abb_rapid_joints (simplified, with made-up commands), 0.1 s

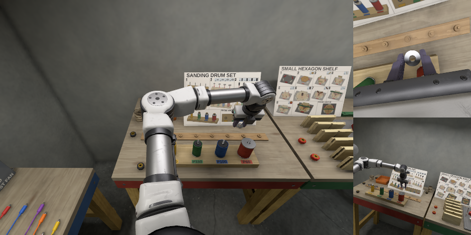R joints -14 98 92 92 100 84 -79, 771 -292 138, 30 0 -95, 0 -100 0, 33. Torso joints 674. Base. Head 0 41. Camera 254 0 634, 75 0 -66, 0 -100 0
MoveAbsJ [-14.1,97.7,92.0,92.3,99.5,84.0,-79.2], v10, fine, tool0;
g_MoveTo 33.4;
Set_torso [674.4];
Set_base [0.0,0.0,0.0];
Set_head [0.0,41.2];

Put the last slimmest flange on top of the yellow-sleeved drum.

MoveAbsJ [-23.7,98.4,91.0,101.8,98.7,84.0,-79.3], v400, fine, tool0;
g_MoveTo 0.8;
Set_base [0.1,0.0,0.0];
Set_head [-0.1,41.3];
